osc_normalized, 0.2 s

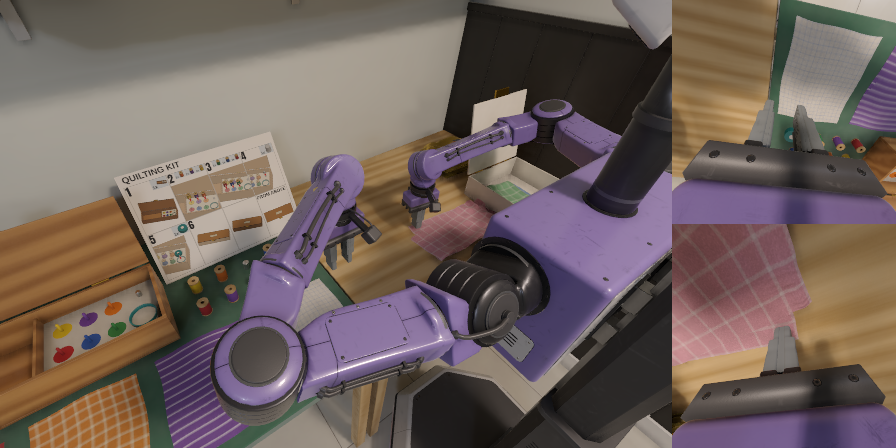R 459 -66 26, -1 -3 -100, 16 99 -3, 0. L 347 287 180, 0 0 -100, -1 100 0, 29. Base. Camera -65 541 717, 64 -38 -67, -53 -85 -2

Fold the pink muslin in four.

[-0.095, 0.090, 0.061, 0.011, -0.009, 0.147, 0.19, 0.000, 0.000, 0.000, 0.000, 0.000, 0.000, 0.39, 0.000, 0.000, 0.000]
